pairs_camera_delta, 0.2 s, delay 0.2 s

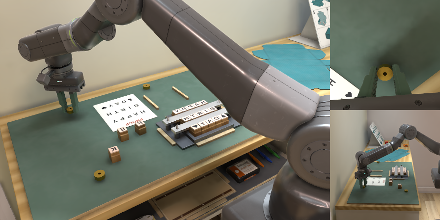R -299 -4 951, 4 85 52, -99 -6 16, 25. Base. Camera 528, -3 -85 -52

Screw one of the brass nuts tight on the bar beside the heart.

position x=+37 y=-38 z=-40 rotation rx=-0.1 ry=-4.9 rz=-3.0 grip=-25 | base forward=+0 left=+0 turn_left=+0.0
